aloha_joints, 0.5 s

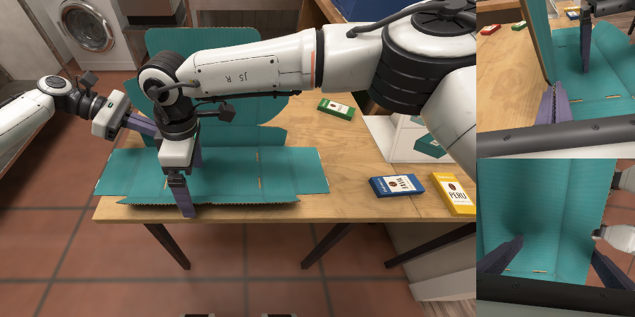R joints 97 -7 -105 74 -74 78 -11, 404 102 33, -8 0 -100, -100 1 8, 127. L joints 60 43 -61 58 129 -79 -88, 552 179 48, -1 -87 -49, -100 -1 4, 2. Torso joints 299. Base. Head 0 52. Camera 144 0 461, 62 0 -78, 0 -100 0
[1.045, 0.753, -1.073, 1.015, 2.258, -1.376, -1.529, 0.02, 1.693, -0.128, -1.830, 1.298, -1.293, 1.357, -0.191, 1.00, 0.299, 0.000, 0.000, 0.000, 0.001, 0.901]

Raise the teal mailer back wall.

[1.043, 0.752, -1.072, 1.012, 2.259, -1.378, -1.539, 0.00, 1.692, -0.130, -1.830, 1.294, -1.293, 1.359, -0.192, 0.99, 0.298, 0.123, 0.000, 0.003, 0.000, 0.901]
